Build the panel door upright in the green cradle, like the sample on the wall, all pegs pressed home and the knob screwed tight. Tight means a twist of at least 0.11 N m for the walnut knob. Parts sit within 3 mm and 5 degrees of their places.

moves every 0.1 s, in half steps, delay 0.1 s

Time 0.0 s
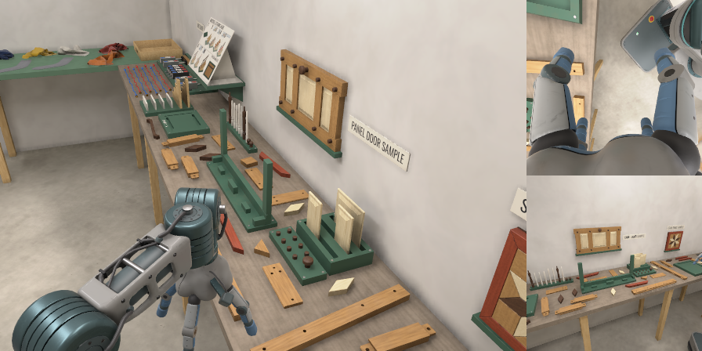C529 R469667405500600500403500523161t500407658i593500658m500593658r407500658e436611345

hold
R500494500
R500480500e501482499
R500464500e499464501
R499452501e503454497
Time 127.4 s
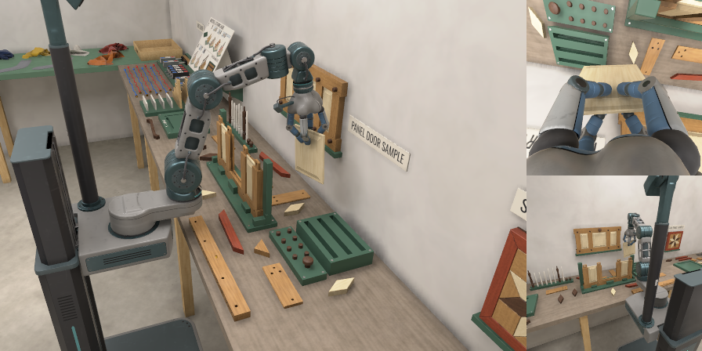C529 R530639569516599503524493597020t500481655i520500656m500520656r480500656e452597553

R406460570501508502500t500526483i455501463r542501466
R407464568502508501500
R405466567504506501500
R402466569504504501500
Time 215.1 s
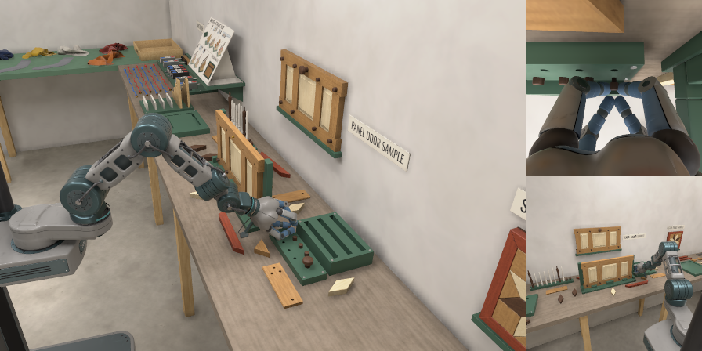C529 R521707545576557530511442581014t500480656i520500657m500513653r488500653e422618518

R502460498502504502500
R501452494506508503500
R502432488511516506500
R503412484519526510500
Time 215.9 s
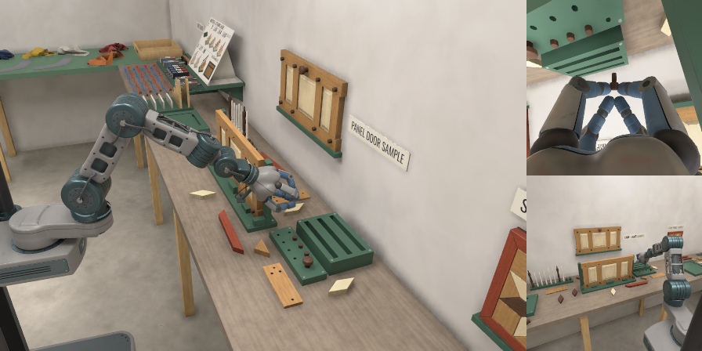C529 R521676540579558521537429560013t500480656i520500656m500512653r489500653e406604520

R468390530547554509500t500511495i482500491m500491495r509500495
R456402551547554509500t500512494i480500489m500489494r510500494
R443424573545548511500
R436444588543542510500
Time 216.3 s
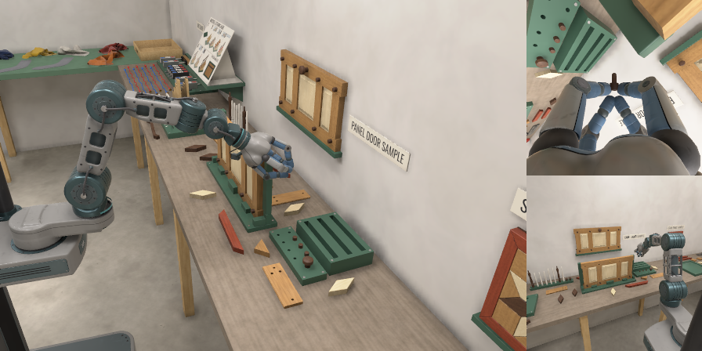C529 R514653544580559509557419514011t500481656i519500656m500510652r491500652e392598528

R431464597541538512500
R428478600539534511500
R428492602538532513500
R426502602538530515500
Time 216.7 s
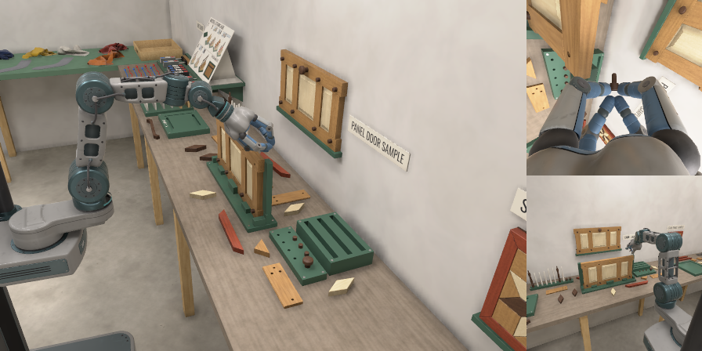C529 R499643564578563506562426472010t500481656i519500656m500510652r491500652e381596538

R426506600536530515500
R424510598536530515500
R424512598538530515500
R425514596538530515500
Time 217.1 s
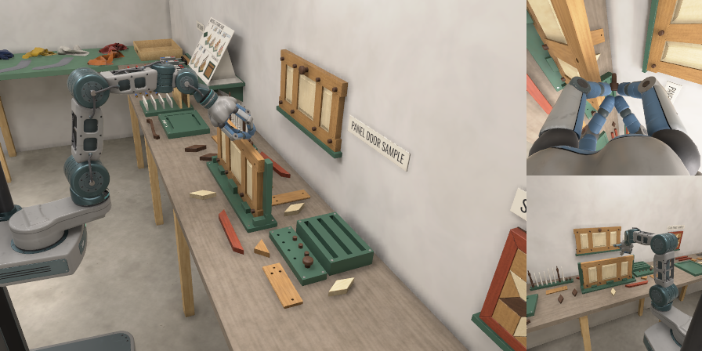C529 R483644585572569507558446440010t500481656i519500656m500510652r491500652e374596547

R425518594537532517500
R423520593537532517500
R425522594537534517500
R425524592537536517500
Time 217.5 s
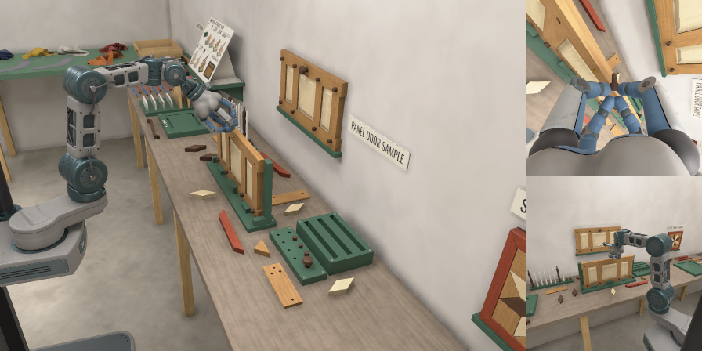C529 R466648606565575512546473415010t500481656i519500656m500510652r491500652e368596555

R427526594537536517500
R427530594535538517500
R429534594535540517500
R431538595537542517500
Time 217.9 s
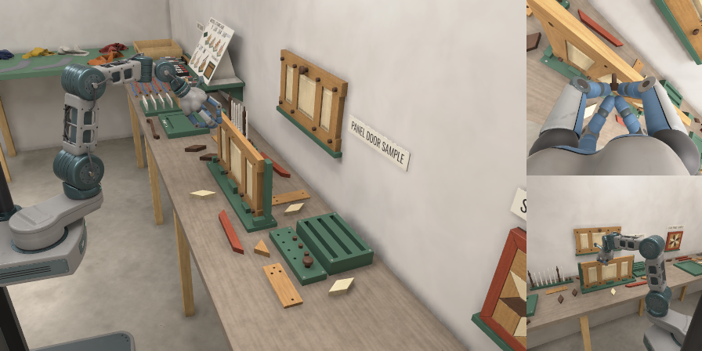C529 R450654626559579516522503402010t500481656i519500656m500510652r491500652e364597565

R437538594537544517500
R447538594537544517500
R469534586534538515500
R494526572526532511500
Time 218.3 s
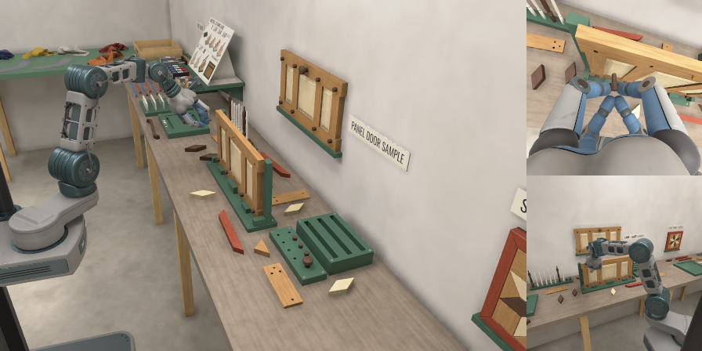C529 R436662647555582519488530405010t500481656i519500656m500510652r491500652e362601577

R520512545515518505500
R530504524506506501500
R523498506
R510498502t500507497i487500493m500496498r503500498
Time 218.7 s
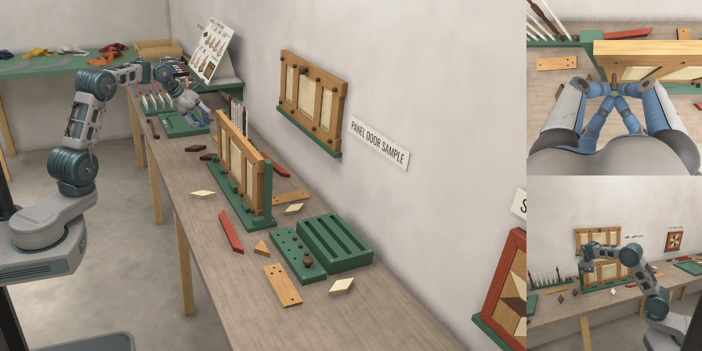C529 R438666658553582521472540413010t500481656i519500656m500510652r491500652e365607587

Rt500503499i492500497m500502501r498500501
hold
hold
R506500501t500505498
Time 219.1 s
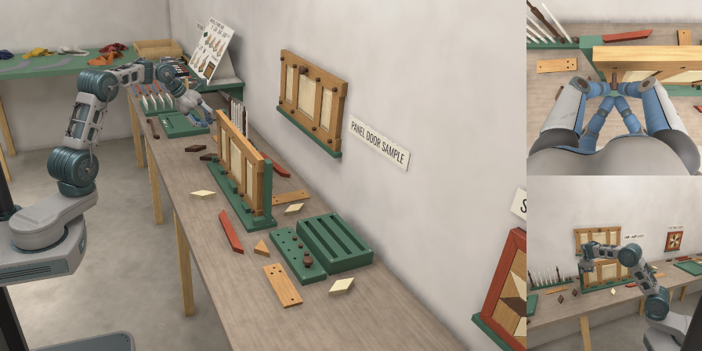C529 R440666658553582521472541413013t500480657i520500657m500512654r489500653e366607587

R512500502500498498500
R516500503
R512498502
R506498503
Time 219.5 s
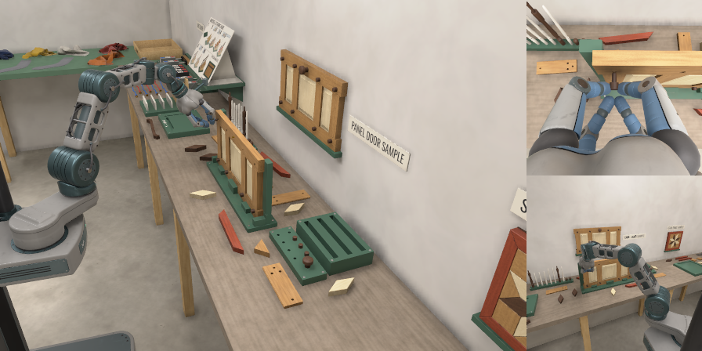C529 R442666659554581522473541413014t500480657i520500657m500513654r488500653e367608587

R502500500
hold
hold
R506500503
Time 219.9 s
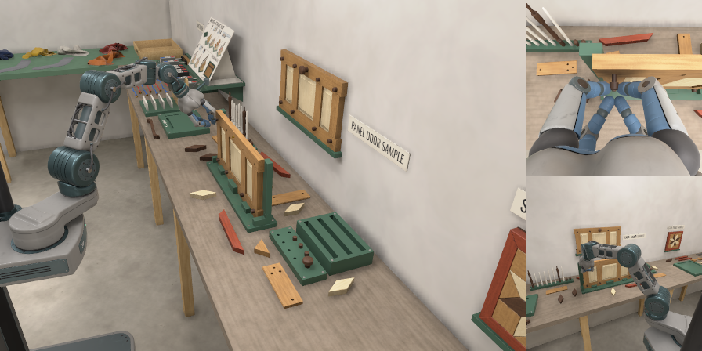C529 R442666659554581522474541413014t500480657i520500657m500513654r488500653e367608588

R511500504
R515500505
R517500505t500506497i490500495m500497498r503500499
R516500503t500508496i488500494m500495497r505500497
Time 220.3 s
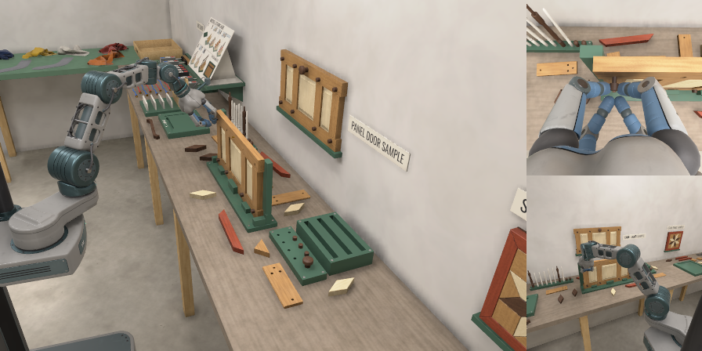C529 R443666660554581522474541413014t500480657i519500656m500513654r488500653e368609589

Rt500510496i486500493m500493496r507500496
R508498500t500511495i484500492m500491495r508500495
Rt500512494i482500490m500490494r510500494
R506500499500502500500t500509496i486500493m500492496r508500496
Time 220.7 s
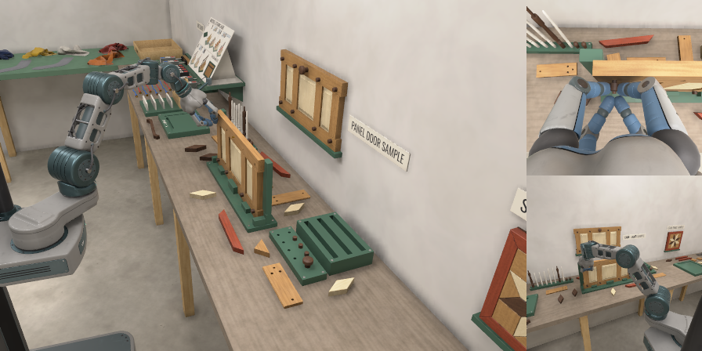C529 R445666660554581522474541413012t500480657i518500656m500511652r490500652e369610590

R500500498t500503499i495500498m500498499r502500499
R495500495t500499500i501500500m500502500r498500500
R489500492t500497500i503500500m500504500r496500500
R485500493t500496500i504500500m500504500r495500500
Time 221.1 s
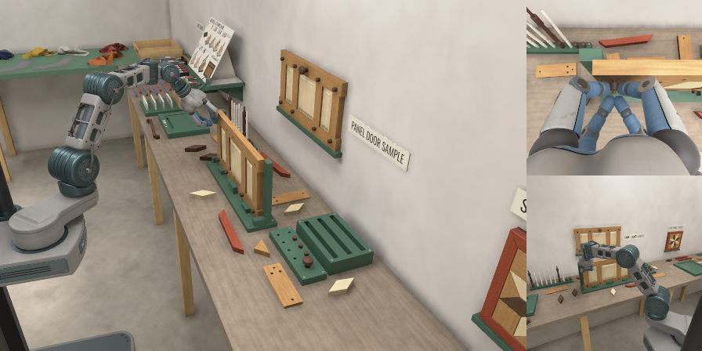C529 R444666660554581521473541413014t500479657i520500657m500512653r489500653e369610589

R483500495i502500499m500503500
R485500495r498500500
R491500496t500499500i502500500m500506502r494500502
Rt500499500i503500501m500508503r492500503
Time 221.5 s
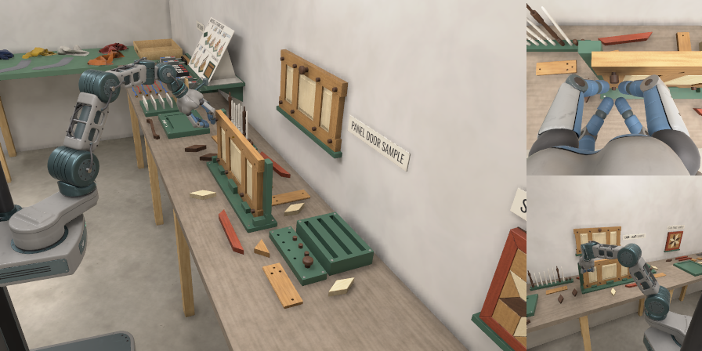C529 R441666659554581521473541413021t500475657i523500656m500515653r485500653e367608587

Rm500509504r491500504
Rr493500503
R500498500t500504501i497500501m500500502r500500503
R502496500r502500501
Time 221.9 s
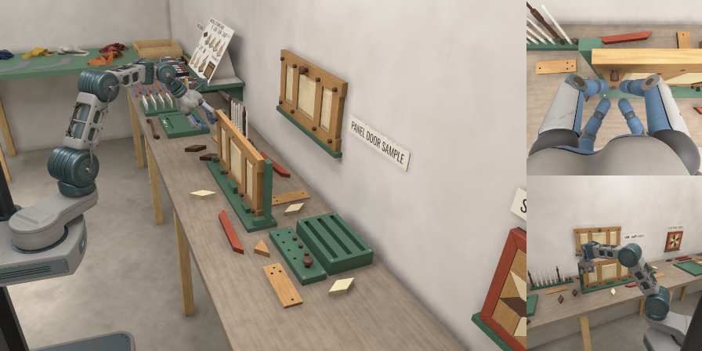C529 R441666659554581521473541413031t500474657i525500657m500524656r477500656e366607587

R504496501t500504500i496500500m500496500
R506496501t500506500i495500500m500496500r505500500
R506496501t500506500i495500500m500496500r505500500
R504496501500498502500t500505500i495500500m500496500
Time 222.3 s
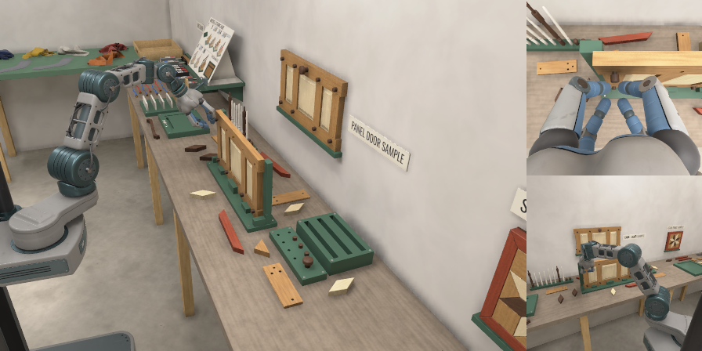C529 R441665659554581521473541413023t500479658i521500657m500521657r479500657e367608588

R504496501t500506500i495500500m500496500r505500500
R510496502t500506500i495500500m500496500r505500500
R511498504t500506500i495500500m500496500r505500500
R513500505t500506500i495500500m500496500r505500500
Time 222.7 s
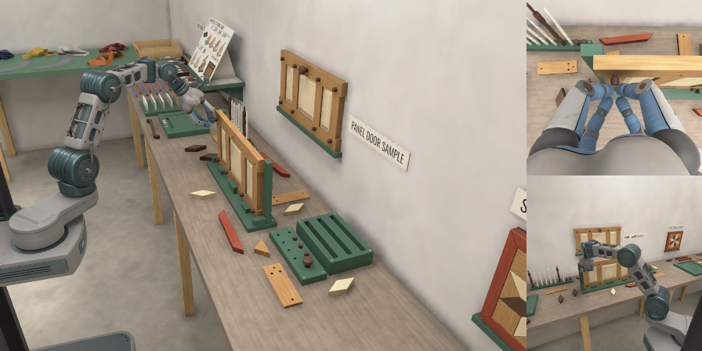C529 R442664659553582521473540412011t500487658i516500658m500517657r485500657e368609588

R517500505t500506499i496500500m500495500r505500500
R521500506t500506499i495500500r506500500
R527502507i494500500m500495500r506500499
R533502508m500494500r507500499
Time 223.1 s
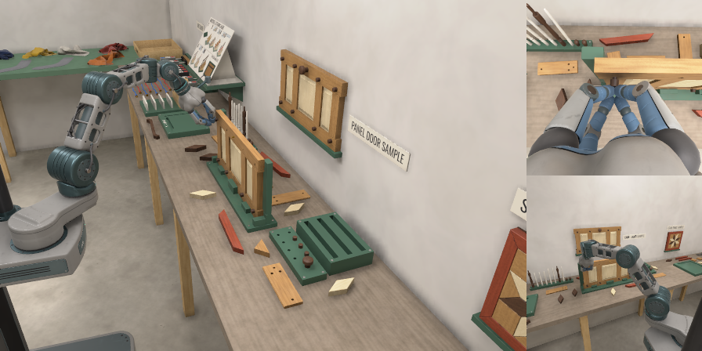C529 R443664660552582521473540412005t500489660i512500658m500513658r488500659e369610590

R537502511i494500499m500494499
R540502514t500511494i489500494m500489494r514500493
R538502513t500521487i473500482m500473482r529500480
R540502514t500531478i459500467m500460467r543500465
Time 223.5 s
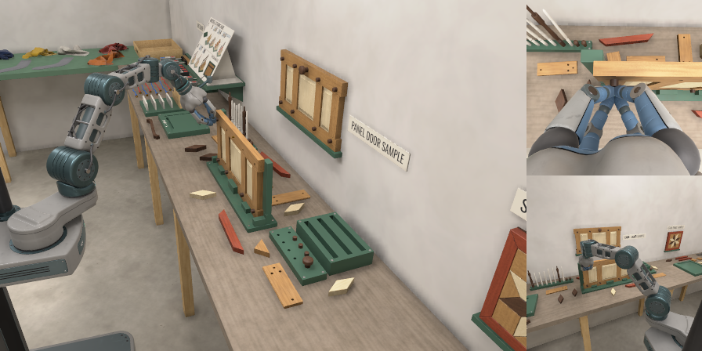C529 R444664660552583521473539412002t500490660i511500659m500511659r489500660e370612591

Rt500537470i452500454m500454455r549500452
Rm500455456r548500453
hold
R537502511t500537471i452500455m500456458r547500454
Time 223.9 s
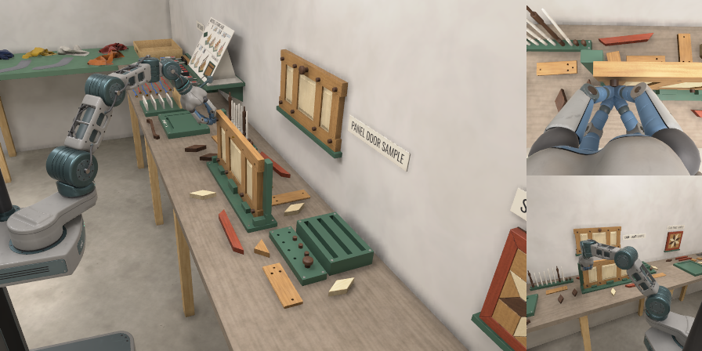C529 R444664660551583520473538412000t500490659i511500658m500508657r492500658e371613592

R523502507t500525480i464500470m500468472r535500469
R504502499t500501494i492500490m500495492r507500490
R480498488t500483500i514500499m500516500r484500499
R458492474500498500500t500482500i518500500m500518501r482500500
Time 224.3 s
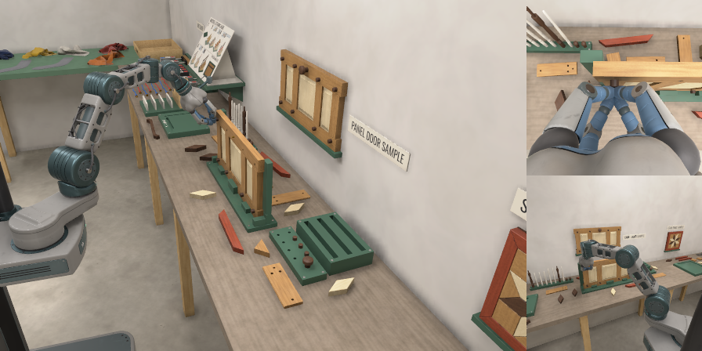C529 R444665660553582521473540412002t500489656i511500656m500510655r490500656e369610590

R456490451488484500500i516500502
R479496429473466501500t500494500
R511506406463454503500i503500501m500504501
R533510390459448502500
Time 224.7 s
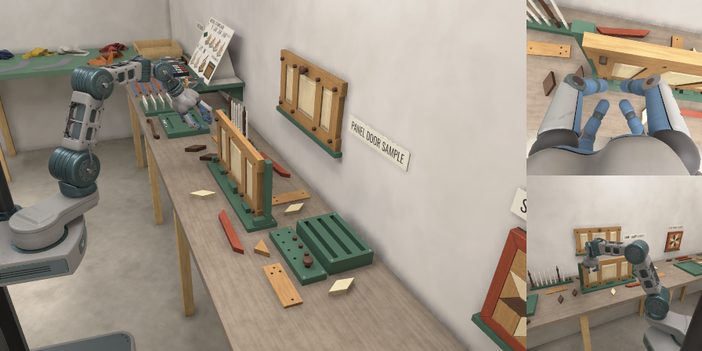C529 R438663648550585519488528405035t500472657i527500657m500526657r474500657e365603580

R544510384461446503500
R548512385462446505500
R553512384465448503500
R553512384469450504500
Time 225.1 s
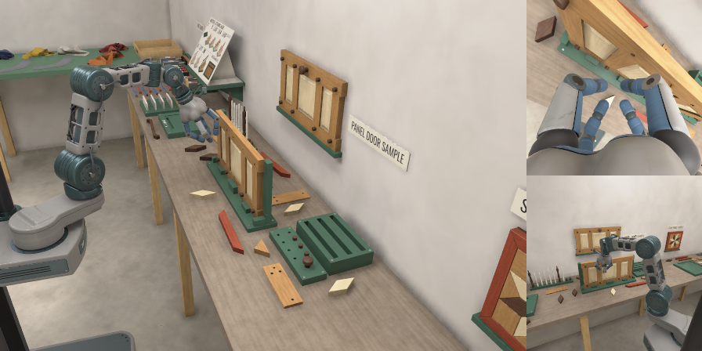C529 R447666623542590512528500404036t500472657i527500658m500527658r473500657e370599566

R550512385473452503500
R550512385475452501500
R548510387476452499500
R548510387478452498500
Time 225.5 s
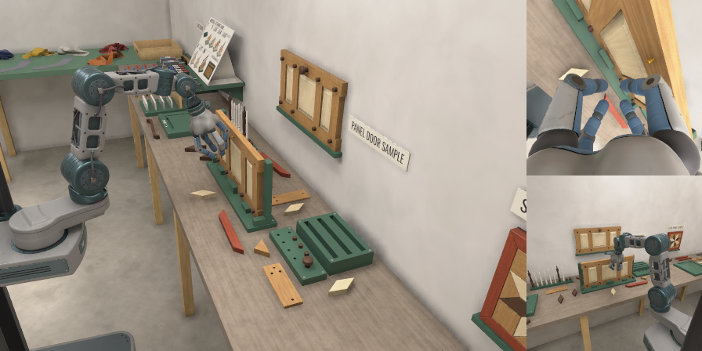C529 R458669598537592508560483422036t500472657i527500658m500527658r473500657e375597554

R550512387478452496500
R552514388481452494500
R554514390481450492500
R557514393480448488500
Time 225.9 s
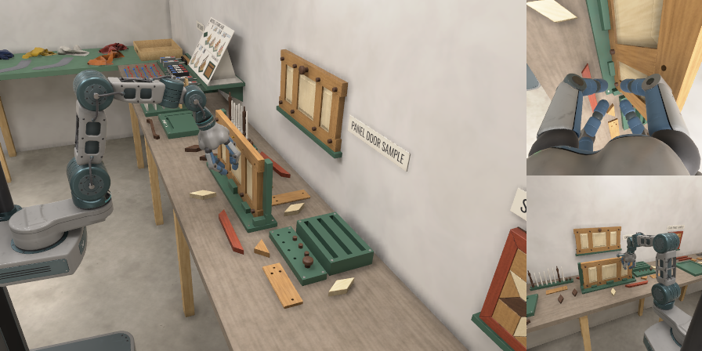C529 R469672574538592508583470452036t500472657i527500658m500527658r473500657e379596542

R563516396479442484500
R569520403475436479500
R580524413473432472500
R585526427472426466500
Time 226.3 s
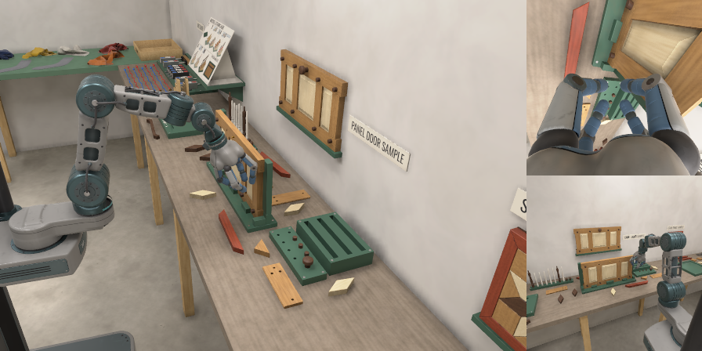C529 R483675552546588511589454498036t500472657i527500658m500527658r473500657e385596531

R589528440469424459500
R594532447468428455500
R596540457465432450500
R597548463465436449500
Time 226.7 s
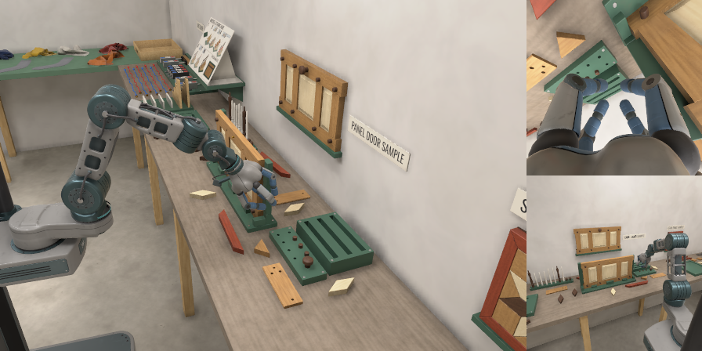C529 R503682539562576521558438553036t500472657i527500658m500527658r473500657e397600520

R584558473469448451500
R571564481475462459500
R550564495485478473500
R532558504492490486500
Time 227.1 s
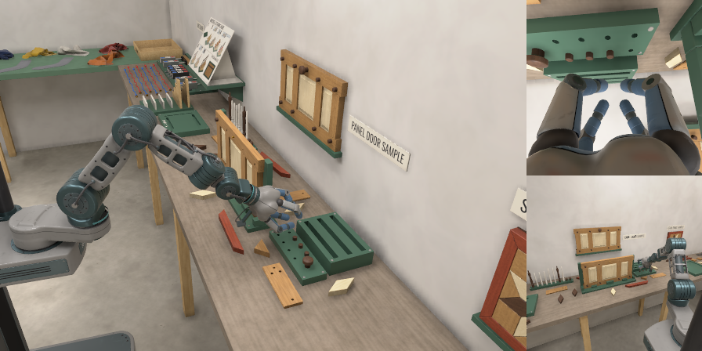C529 R521694534574560530515441579036t500472657i527500658m500527658r473500657e414610511

R519550510
R513540509
R507524505
hold
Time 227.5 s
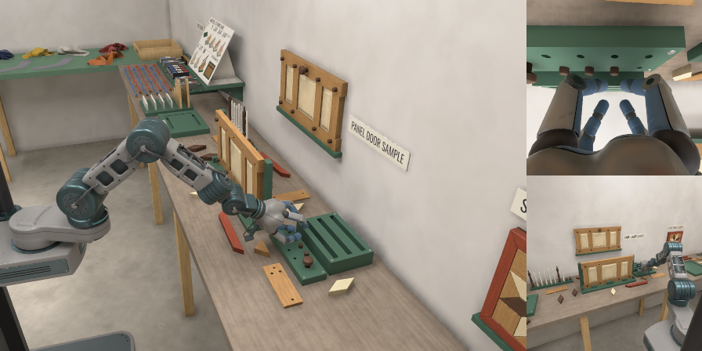C529 R525704535576558531511442581036t500472657i527500658m500527658r473500657e422618510

hold
hold
R500510500
R498522500500502500500
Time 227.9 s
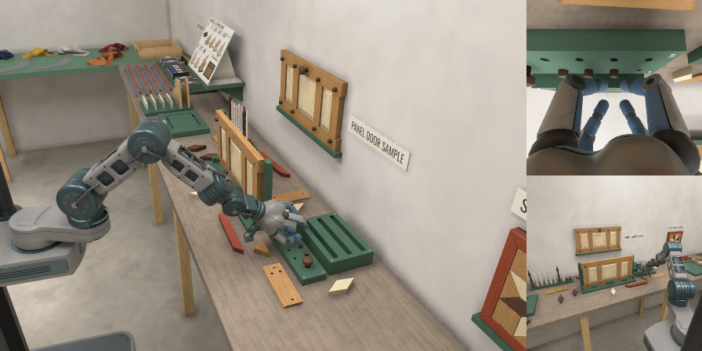C529 R525705535576557531511442581036t500472657i527500658m500527658r473500657e423619510

R498524500
R498522502
R500512500
Ri501500500
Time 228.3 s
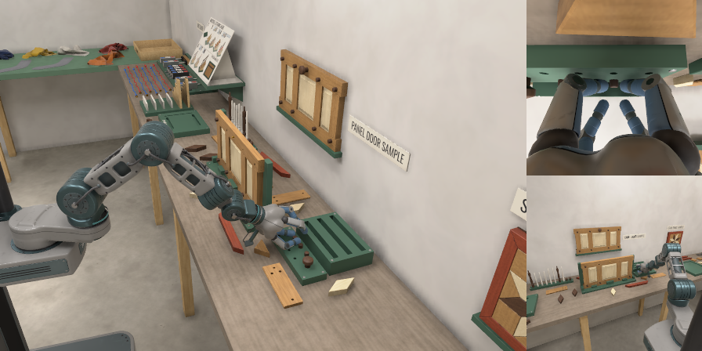C529 R525709535576557530511442581035t500473657i526500657m500527658r473500657e425621511

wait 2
R500506502500500500500t500509501i496500501m500495500r505500500
hold
Rt500504500m500494500r505500500
Ri501500500m500494500r505500500
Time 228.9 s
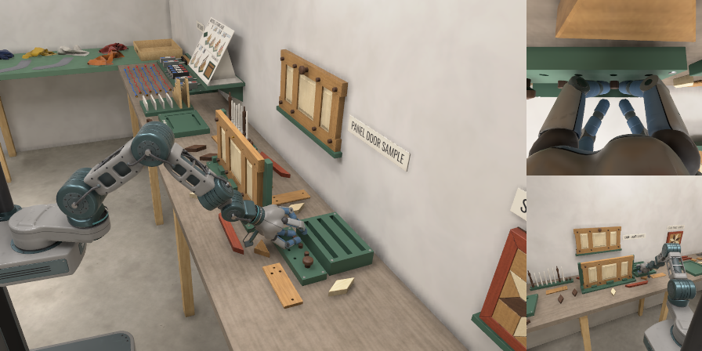C529 R525709535577557530512442581026t500479658i523500657m500524658r476500657e425621511

Rm500495500r505500500
Rt500504498i496500498m500496498r503500498
Rt500510496i487500495m500489494r510500494
Rt500515493i480500490m500483489r517500490
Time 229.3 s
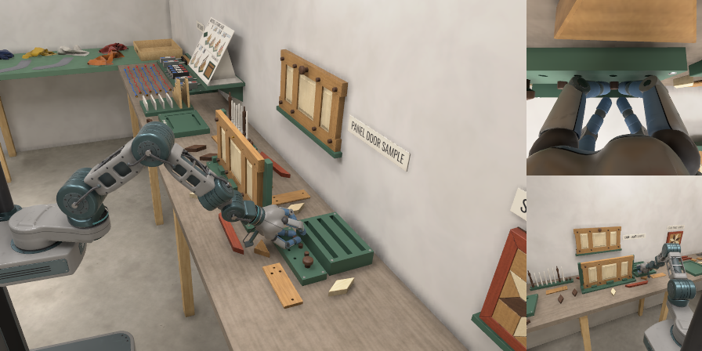C529 R525709535576557530512442581021t500479657i522500657m500519657r481500657e425621511

Rt500513494i481500491m500486492r514500492
Rt500507497i489500495m500498499r502500499
R500492500t500505498i491500496m500502501r498500501
R500480500
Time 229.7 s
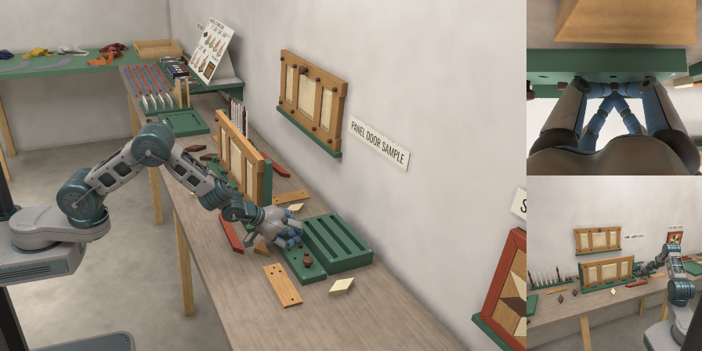C529 R525710535576557530512442581009t500482656i520500656m500510652r489500652e425622511

R500470500
R500466500
R496464501502502502500
R489460502507506507500
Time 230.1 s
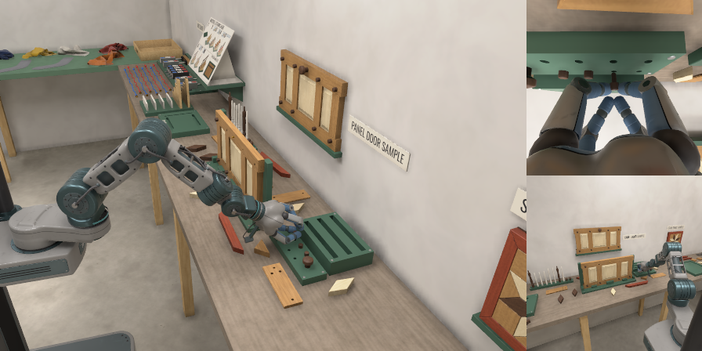C529 R525704535576557530512442581012t500481657i520500657m500512653r487500653e423619511

R472456509517514517500
R448452517529526532500
R424458526536536544500t500507497i489500495m500498499r502500499
R406468533543546551500t500508496i487500494m500496498r504500498
